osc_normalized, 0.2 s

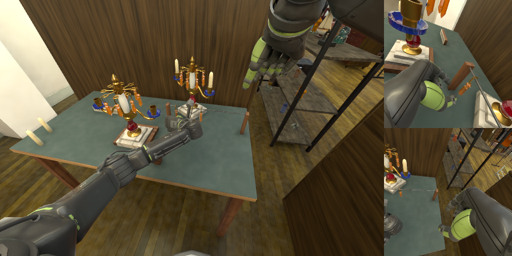R 463 -54 421, 13 22 -97, 87 -50 0, 19, tips 15 23 124, 15 71 126, 6 43 74, -10 40 66, -22 39 59. L 678 226 98, 86 12 -50, 13 -99 0, 13, tips 15 -28 124, 16 -67 126, 6 -44 75, -10 -40 66, -21 -39 60. Base. Head 12 42. Camera 105 17 571, 73 15 -67, 21 -98 0

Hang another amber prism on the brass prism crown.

[0.001, -0.003, 0.000, 0.000, 0.000, 0.000, 0.61, 0.000, 0.000, 0.000, 0.000, 0.000, 0.000, 0.000, 0.000, 0.000, 0.000, 0.000, 0.000, 0.000, 0.000, 0.000, 0.088, 0.029, -0.048, 0.001, -0.003, 0.022, 0.73, 0.000, 0.000, 0.000, 0.000, 0.000, 0.000, 0.000, 0.000, 0.000, 0.000, 0.000, 0.000, 0.000, 0.000, 0.000, 0.000, 0.000, 0.000, 0.000, 0.000]
